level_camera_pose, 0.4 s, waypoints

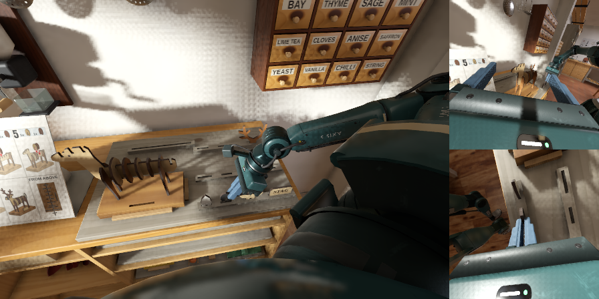R 22 475 313, -46 88 -8, -15 1 99, 5. L -490 261 173, 69 -10 72, 72 -1 -69, 110. Base. Head -40 44. Camera 541, 0 69 72, 100 0 0
R505619328454588492485501599005 L378565293569490572572499431110 B500500500 E500500

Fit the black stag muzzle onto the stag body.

R483593328456589515533501594000
